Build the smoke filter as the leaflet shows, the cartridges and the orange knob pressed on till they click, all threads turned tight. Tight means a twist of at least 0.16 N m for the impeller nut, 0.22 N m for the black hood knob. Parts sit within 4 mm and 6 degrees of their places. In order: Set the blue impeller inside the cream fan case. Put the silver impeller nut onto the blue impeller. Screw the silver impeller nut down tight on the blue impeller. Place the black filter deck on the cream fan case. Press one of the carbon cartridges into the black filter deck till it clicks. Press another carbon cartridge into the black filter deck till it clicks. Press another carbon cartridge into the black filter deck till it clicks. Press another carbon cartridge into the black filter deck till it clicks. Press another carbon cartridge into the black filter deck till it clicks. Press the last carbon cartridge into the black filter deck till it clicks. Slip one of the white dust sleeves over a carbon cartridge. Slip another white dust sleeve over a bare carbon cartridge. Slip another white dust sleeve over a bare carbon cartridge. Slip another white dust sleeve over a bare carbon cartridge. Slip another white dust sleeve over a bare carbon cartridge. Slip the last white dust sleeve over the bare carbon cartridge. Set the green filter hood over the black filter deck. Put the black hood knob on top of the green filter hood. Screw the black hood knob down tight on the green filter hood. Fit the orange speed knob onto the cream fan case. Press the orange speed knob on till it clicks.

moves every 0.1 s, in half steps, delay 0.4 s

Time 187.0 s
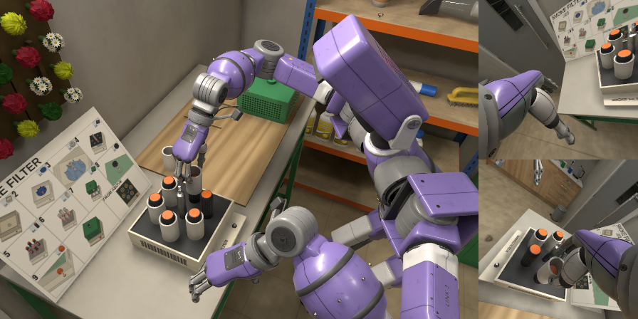C547 R475679406499600502445501416038t515519624i524571625m506572625r490543556e525641489 L498673328500600500599500511096t515512623i521394624m504394625r487393622e574650282

R502514501
hold
hold
R500502500500504500500t502513498i499494499m500493499
R500502500500506500500t501504500i500498500m500498500
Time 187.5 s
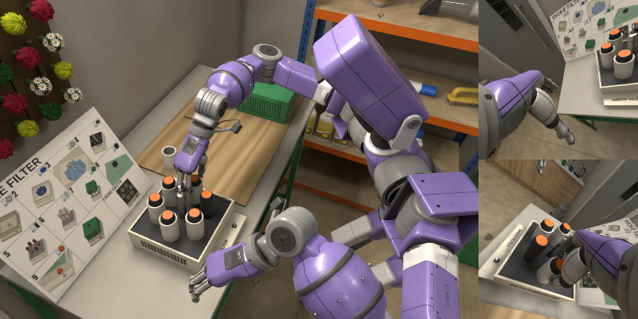C547 R475688406499600502445501416038t514519624i524571625m506572625r490543556e525645490 L498673328500600500599500511096t515512623i521394624m504394625r487393622e574650282

R502502501500508500500t500499500i500501500m500501500
R502500501501508498500t500499500i500501500m500501500
R499484502t500498500i500502500m500502500
R495466507500502500500t500498500i500502500m500502500
R489450519499504502500t501495500i500506500m500506500r500499502
